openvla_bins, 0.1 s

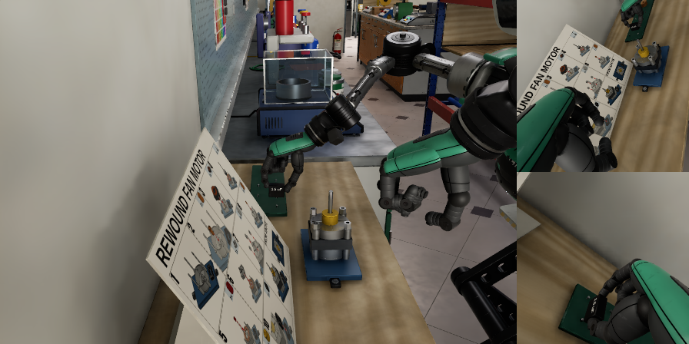R 44 30 1042, -19 90 40, -98 -20 -2, 19, tips 15 24 124, 16 70 125, 6 45 63, -10 42 56, -22 42 51. L 189 62 540, 2 92 40, 69 28 -67, 8, tips 18 -30 106, 18 -64 108, 6 -43 74, -10 -40 66, -21 -39 59. Base. Camera 1363, -3 -92 -39

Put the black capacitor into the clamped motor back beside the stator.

140 132 113 128 127 127 8 128 128 128 128 128 128 128 128 128 128 128 128 128 128 128 128 128 128 128 128 128 23 128 128 128 128 128 128 128 128 128 128 128 128 128 128 128 128 128 128
